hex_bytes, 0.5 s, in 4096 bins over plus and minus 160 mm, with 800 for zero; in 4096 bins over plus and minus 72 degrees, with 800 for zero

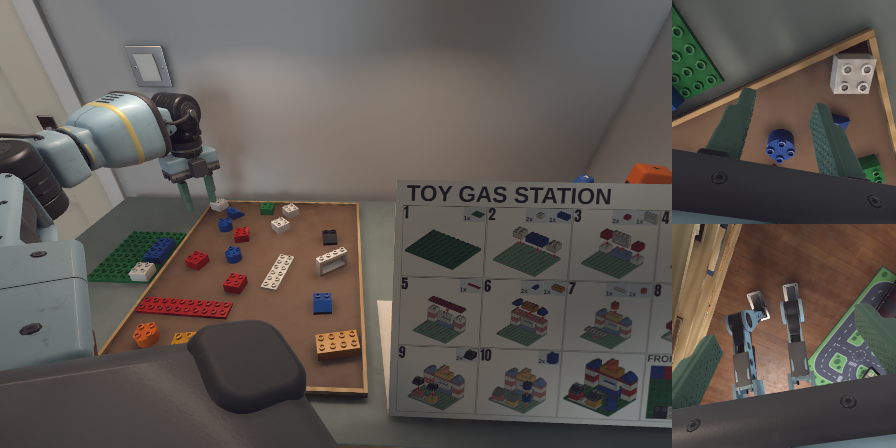R 249 247 -69, 0 100 0, 60 0 -80, 110. L -325 362 625, 0 100 -2, 65 1 76, 46. Base. Head 53 34. Camera 425, 0 57 82, 100 0 0

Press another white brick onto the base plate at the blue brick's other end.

80080080080080080000090DA597D08017FF6C894D800800800800800
